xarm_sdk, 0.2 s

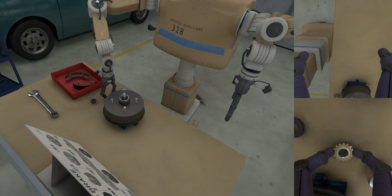R 365 -301 19, 0 0 -100, -100 0 0, 32, tips 0 -24 145, 0 25 146. L 311 312 257, 0 -2 -100, 100 8 0, 126, tips 0 75 146, 0 -74 146. Base. Camera 975 299 744, -66 -37 -65, -55 83 8
right.set_servo_cartesian([365.0, -300.7, 19.3, 179.9, -0.1, -89.9])
right.set_gripper_position(217)
right.move_thumb(0.0, -23.9, 145.0)
right.move_index(0.0, 25.0, 145.8)
left.set_servo_cartesian([311.2, 311.5, 257.2, -179.8, 0.9, 94.9])
left.set_gripper_position(850)
left.move_thumb(0.0, 74.5, 146.2)
left.move_index(0.0, -73.9, 146.5)
base.move(0.0, 0.0, 0.0)

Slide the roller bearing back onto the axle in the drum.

right.set_servo_cartesian([365.2, -300.7, 63.9, 180.0, -0.1, -89.9])
right.set_gripper_position(119)
right.move_thumb(0.0, 8.8, 128.7)
right.move_index(0.0, -21.9, 119.0)
left.set_servo_cartesian([311.2, 311.4, 257.2, -179.8, 0.9, 94.9])
left.move_thumb(0.0, 74.4, 146.2)
left.move_index(0.0, -73.3, 147.1)
base.move(-0.1, 0.2, 0.0)
